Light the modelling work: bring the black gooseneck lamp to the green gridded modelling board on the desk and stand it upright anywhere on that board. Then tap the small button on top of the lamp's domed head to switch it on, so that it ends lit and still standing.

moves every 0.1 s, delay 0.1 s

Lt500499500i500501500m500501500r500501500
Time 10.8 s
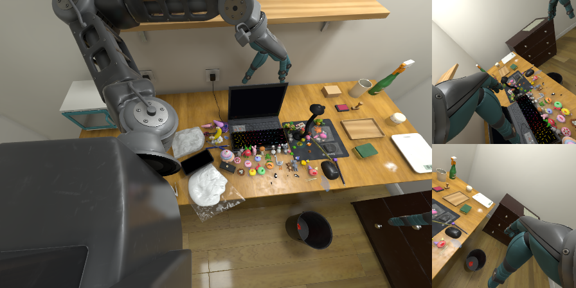C563 R612593250501600500600499507096t515488623i521606624m504606625r487607622e556558162 L538585347499600500400499493096t515512623i521394624m504394625r487393622e426548359

L503504501497498499500t500489501i500512501m500512500r500512500
L508511503492495497500t500488501i500514501
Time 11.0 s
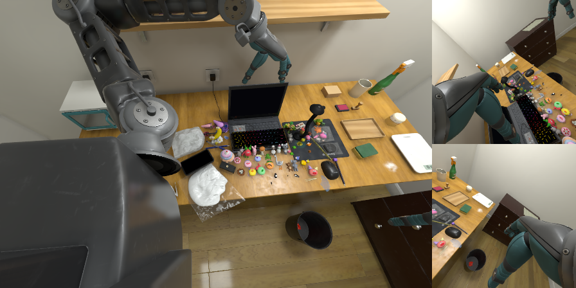C563 R612593250501600500600499507096t515488623i521606624m504606625r487607622e556558162 L539585347500600499400499493096t515509624i521399625m504397625r487397622e426548359

L516521505485490494500t500486501i500513500m500512500r500512500
L522529507479486492500t500495501i500502500m500501500
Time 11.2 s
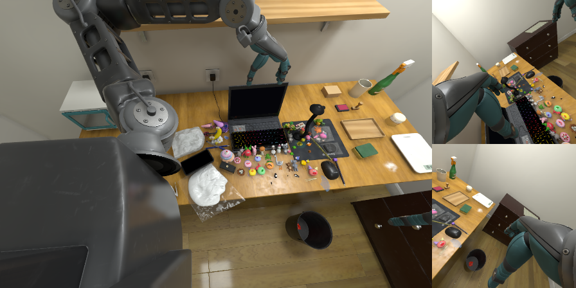C563 R612593250501600500600499507096t515488623i521606624m504606625r487607622e556558162 L542589347503599490401502487077t515499624i521409625m504406625r487406622e426549359

L526535508476484490500t500481500i500509501m500506500r500506500
L527537508475483490500t500495500i500504500m500502500
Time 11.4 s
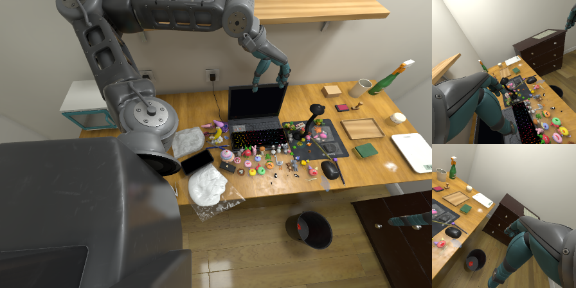C563 R612593250501600500600499507096t515488623i521606624m504606625r487607622e556558162 L546593348509597478403504478074t515497625i521409625m504407625r488408622e426549360

L527538507475483490500t501483499i500512500m500506500
L527538507474483489500t500507499i500497499m500502500
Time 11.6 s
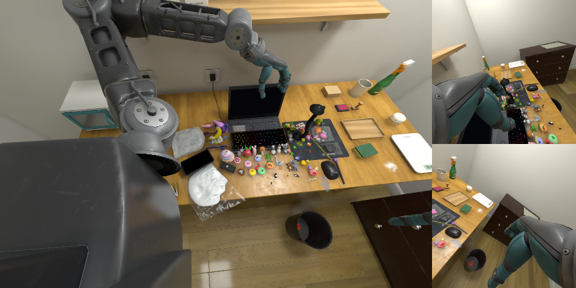C563 R612593250501600500600499507096t515488623i521606624m504606625r487607622e556558162 L553603349522589460407506463059t515487625i521416626m504410625r488411622e430551362

L527538508475483488500i500496500
L526538508476483488500
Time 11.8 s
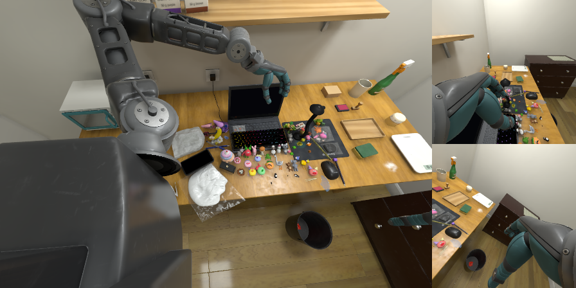C563 R612593250501600500600499507096t515488623i521606624m504606625r487607622e556558162 L557608350531581450411505454059t515488625i521416625m504412625r488411622e431552363

L522533508481485489500t500504500i500498500
L516522505487489491500
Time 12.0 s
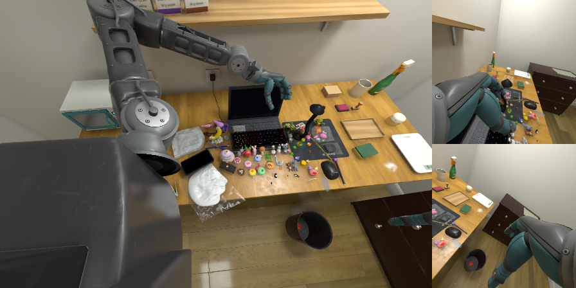C563 R612593250501600500600499507096t515488623i521606624m504606625r487607622e556558162 L563615351543569442418503443067t515494624i521413626m504412625r488411622e435554366

L511514504492493493500e521488506
L509512505494494494500e522485504
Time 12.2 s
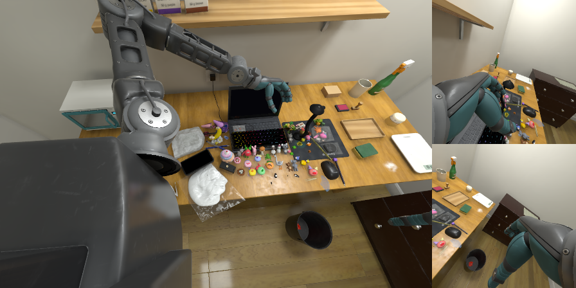C563 R612593250501600500600499507096t515488623i521606624m504606625r487607622e556558162 L566619351550562440422503438068t515494624i521412625m504412625r488411622e440554367

L509513506494493494500e521492505
L509513506494492494500e517502505
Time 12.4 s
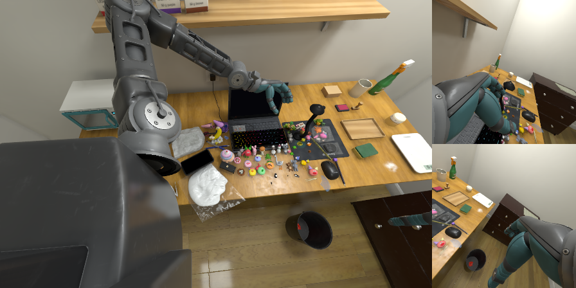C563 R612593250501600500600499507096t515488623i521606624m504606625r487607622e556558162 L569622353557556440425504434068t515494624i521412625m504412625r488411622e446551369

L514518508493490490500
L521528512490485485500
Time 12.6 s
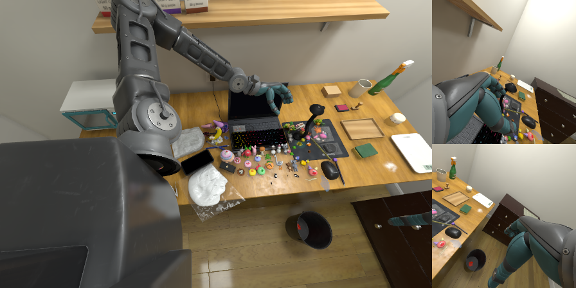C563 R612593250501600500600499507096t515488623i521606624m504606625r487607622e556558162 L572624354563550441430505429068t515494624i521412625m504412625r488411622e450553370

L527535514487481481500
L529538514486479479500
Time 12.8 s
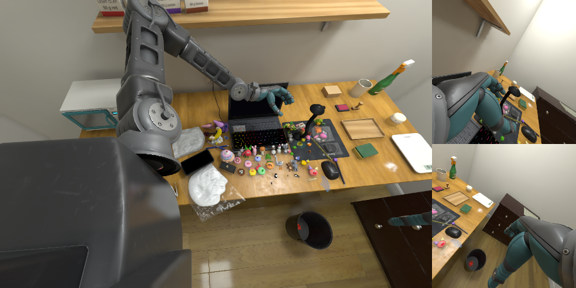C563 R612593250501600500600499507096t515488623i521606624m504606625r487607622e556558162 L577630357576536446440506420068t515494624i521412625m504412625r488411622e457562372

L531539514486479478500
L533539513487479478500
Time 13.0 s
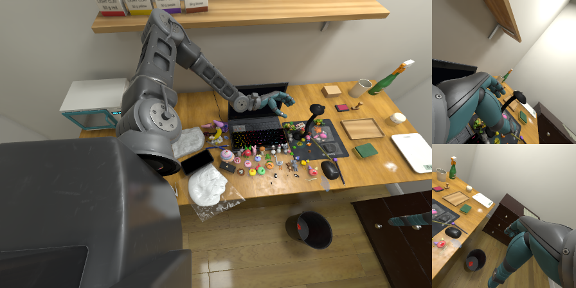C563 R612593250501600500600499507096t515488623i521606624m504606625r487607622e556558162 L582636360585523452450506414068t515494624i521412625m504412625r488411622e461567373

L540539512488481480500
L549538510489484483500
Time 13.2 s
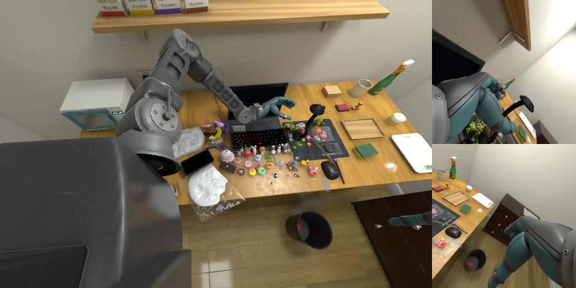C563 R612593250501600500600499507096t515488623i521606624m504606625r487607622e556558162 L591645364594503466466504406068t515494624i521412625m504412625r488411622e476586371

L550530507492488488500
L543521504496493494500
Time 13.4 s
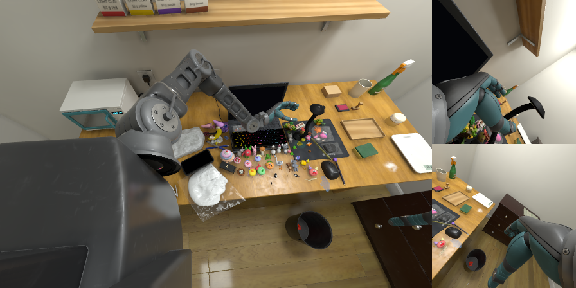C563 R612593250501600500600499507096t515488623i521606624m504606625r487607622e556558162 L601651365596492474474501403068t515494624i521412625m504412625r488411622e486598366

L528511503498497498500
hold
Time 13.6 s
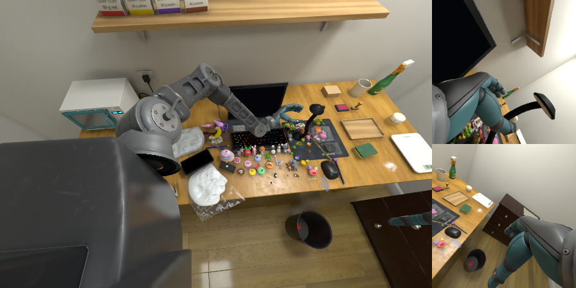C563 R613593250501600500600499507096t515488623i521606624m504606625r487607622e556558162 L607654366597490477477500403068t515494624i521412625m504412625r488411622e489601363

L503500501
hold
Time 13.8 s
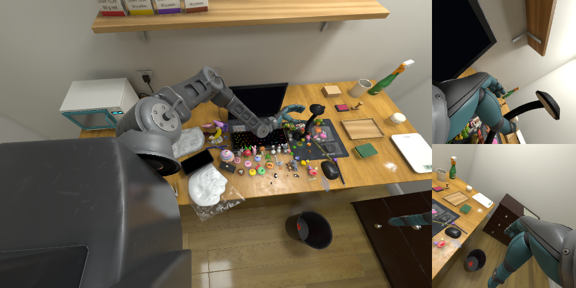C563 R612593250501600500600499507096t515488623i521606624m504606625r487607622e556558162 L608654366597489477477500403068t515494624i521412625m504412625r488411622e492603361

hold
hold
L501499500t500498500i500501500m500501500r500501500
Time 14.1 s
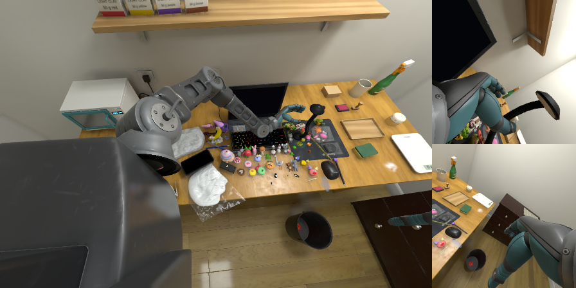C563 R612593250501600500600499507096t515488623i521606624m504606625r487607622e556558162 L609654366597489477477500403068t515494624i521412625m504412625r488411622e492603362

L507498499501500500500t500495500i500505500m500505500r500505500
L513497497t500495500e511500496
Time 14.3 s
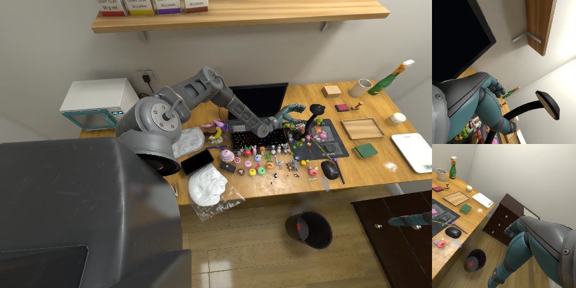C563 R612593250501600500600499507096t515488623i521606624m504606625r487607622e556558162 L609654366597490477477500403064t515493624i521414625m504413625r488413622e492603361

L519496495502500499500t500495500i500505500m500505500r500505500e514503493
L520495495t500495500i500505500m500505500r500505500
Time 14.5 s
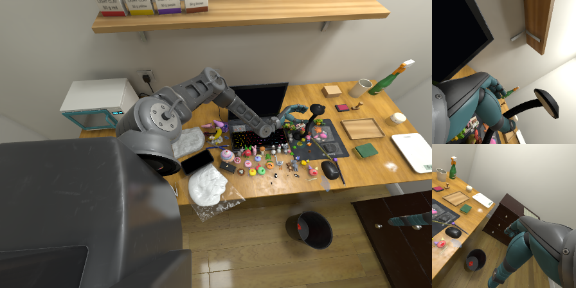C563 R612593250501600500600499507096t515488623i521606624m504606625r487607622e556558162 L612653365597490477477501403059t515490624i521416625m504416625r488416622e494603361

L518496496i500505500m500505500r500505500
L515496497501499500500t500496500i500505500m500505500r500505500
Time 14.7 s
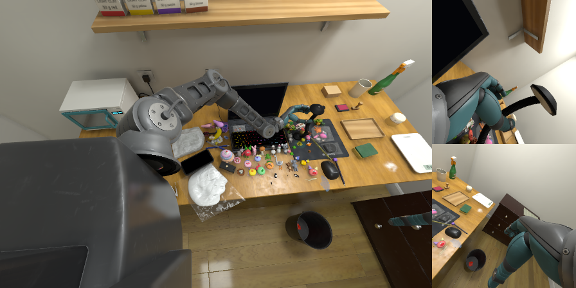C563 R612592250501600500600499507096t515488623i521606624m504606625r487607622e556558162 L617652364597489477477502403051t515487624i521420625m504420625r488420622e498604359

L511498498t500496500i500505500m500505500r500505500
L507500498t500496500i500505500m500505500r500505500
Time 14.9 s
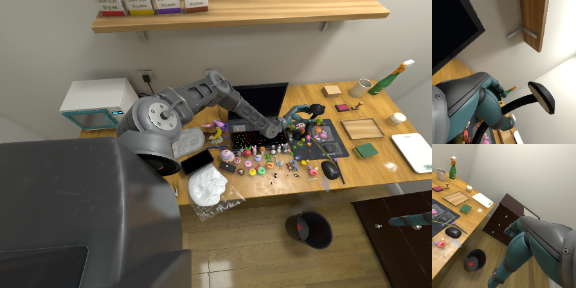C563 R612592250501600500600499507096t515488623i521606624m504606625r487607622e556558162 L619651364597489477478503403046t515484624i521423625m504423625r488423622e499605357

Lt500496500i500505500m500505500r500505500
L501500499t500496500i500505500m500505500r500505500
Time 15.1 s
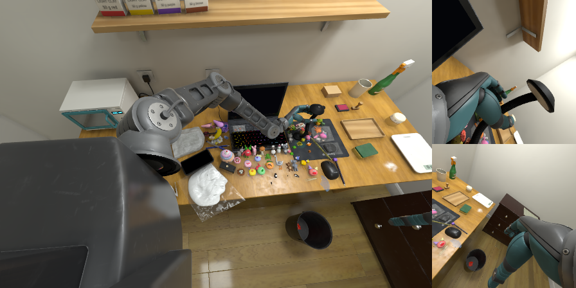C563 R612592250501600500600499507096t515488623i521606624m504606625r487607622e556558162 L620652364597489477478503403042t515483624i521426625m504425625r488425622e500605357

Lt500496500i500505500m500505500r500505500
Lt500496500i500505500m500505500r500505500
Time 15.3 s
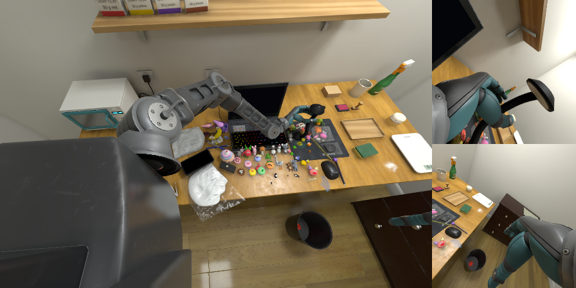C563 R612592250501600500600499507096t515488623i521606624m504606625r487607622e556558162 L620652363597489477478503403037t515480624i521429625m504429625r488428622e500605357

Lt500496500i500505500m500505500r500505500
Lt500496500i500505500m500505500r500505500
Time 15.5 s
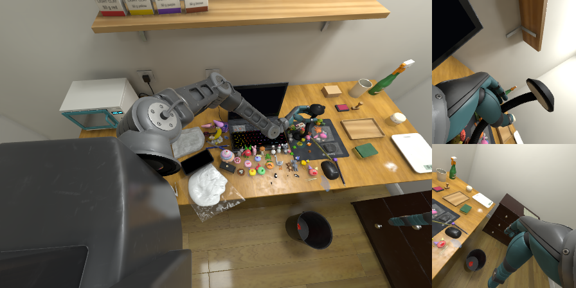C563 R612592250501600500600499507096t515488623i521606624m504606625r487607622e556558162 L620652363597489477478503403031t515478624i521432625m504432625r488432622e500605357

Lt500495500i500505500m500505500r500505500
Lt499495500i500505500m500505500r500505500
